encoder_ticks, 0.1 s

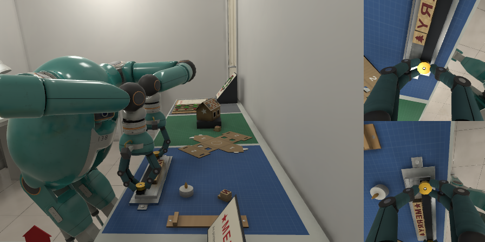R joints 89 92 -66 128 -87 80 51, 403 -287 43, 0 0 -100, -99 -14 0, 17, tips 0 -17 145, 12 18 146, -12 15 146. L joints 114 28 -78 109 -91 87 -52, 363 -68 42, 0 0 -100, -92 -40 0, 17, tips 0 18 144, 12 -16 146, -12 -15 146. Torso joints 389. Base. Camera 691 -855 379, -27 93 -26, 96 26 -6
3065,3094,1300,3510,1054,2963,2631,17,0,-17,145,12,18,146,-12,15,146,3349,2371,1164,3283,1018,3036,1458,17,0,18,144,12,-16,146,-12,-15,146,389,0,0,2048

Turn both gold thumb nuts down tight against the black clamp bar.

3062,3097,1305,3510,1056,2961,2827,0,0,11,129,12,-5,136,-12,-7,135,3357,2373,1158,3284,1023,3029,1260,1,0,-4,134,12,3,138,-12,2,139,389,0,0,2048
